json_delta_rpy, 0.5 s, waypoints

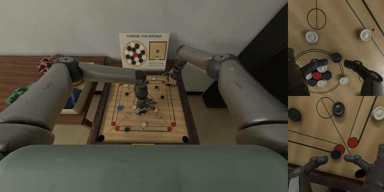R 676 -225 25, -5 14 -99, 94 34 0, 37, tips 0 -28 129, 23 103 129, 0 27 131, -23 103 129. L 420 -4 24, -9 -9 -99, -70 72 0, 37, tips 0 28 129, 23 -103 129, 0 -27 130, -23 -101 131. Base. Head 0 57. Camera 126 -1 678, 54 0 -84, 0 -100 0

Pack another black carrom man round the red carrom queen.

{"right": {"position": {"x": 0.0, "y": -0.1, "z": 0.0}, "thumb": {"thumb_x": 0.0, "thumb_y": 0.9, "thumb_z": 0.1}, "index": {"index_x": 0.0, "index_y": 0.0, "index_z": -0.1}, "middle": {"middle_x": 0.0, "middle_y": -0.3, "middle_z": -0.1}, "ring": {"ring_x": 0.0, "ring_y": 0.0, "ring_z": 0.2}}, "left": {"position": {"x": 0.8, "y": 0.5, "z": -22.2}, "grip": 0.26, "thumb": {"thumb_x": 0.0, "thumb_y": -3.5, "thumb_z": 0.0}, "index": {"index_x": 0.0, "index_y": -0.4, "index_z": -0.4}, "middle": {"middle_x": 0.0, "middle_y": 3.0, "middle_z": 0.0}, "ring": {"ring_x": 0.0, "ring_y": -2.4, "ring_z": -2.0}}, "base": {"forward": 0.0, "left": 0.1, "turn_left": 0.0}}
